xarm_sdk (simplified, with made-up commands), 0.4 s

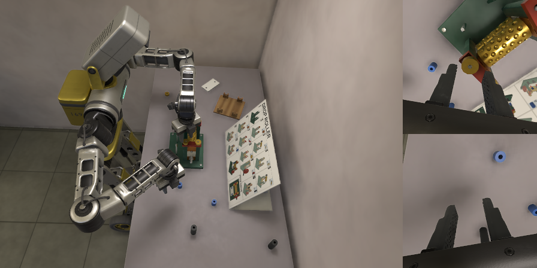R 319 -320 152, 0 0 -100, 79 62 0, 36. L 370 -107 201, 0 0 -100, 81 59 0, 36. Base. Camera 393 -799 1166, 4 59 -80, 100 2 6
right.set_servo_cartesian([318.9, -320.1, 152.5, 180.0, 0.0, 128.0])
right.set_gripper_position(278)
left.set_servo_cartesian([370.3, -107.2, 201.4, -179.9, 0.2, 125.8])
left.set_gripper_position(278)
base.move(0.0, 0.0, 0.0)

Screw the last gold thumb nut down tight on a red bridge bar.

right.set_servo_cartesian([318.9, -320.1, 152.5, 180.0, 0.0, 128.1])
left.set_servo_cartesian([370.5, -107.3, 231.8, -179.9, 0.1, 125.8])
